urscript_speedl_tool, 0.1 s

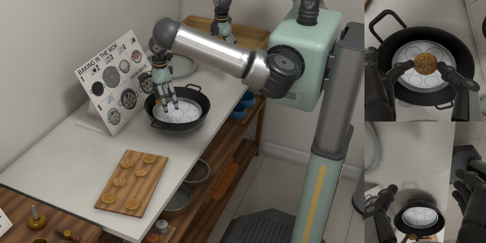R 174 946 1819, 0 100 0, 90 0 -44, 104, tips 0 -62 145, 23 60 146, 0 60 146, -23 60 146. L -73 1013 1535, 2 100 -6, -49 6 87, 41, tips 0 30 145, 23 -87 141, 0 -28 147, -23 -88 140. Base. Camera 1150, 1 59 81, 100 -1 0

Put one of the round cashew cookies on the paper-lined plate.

speedl(in_tool([0.006, -0.002, 0.002, 0.00, 0.00, 0.00]), a=5) # right
rq_move(44) # right
set_thumb([0.000, 0.000, 0.000]) # right
set_index([0.000, 0.000, 0.000]) # right
set_middle([0.000, 0.000, 0.000]) # right
set_ring([0.000, 0.000, 0.000]) # right
speedl(in_tool([-0.039, 0.053, 0.094, 0.00, 0.00, 0.00]), a=5) # left
rq_move(203) # left
set_thumb([0.000, 0.000, 0.000]) # left
set_index([0.000, 0.000, 0.000]) # left
set_middle([0.000, 0.000, 0.000]) # left
set_ring([0.000, 0.000, 0.000]) # left
set_base([0.000, 0.000, 0.00])
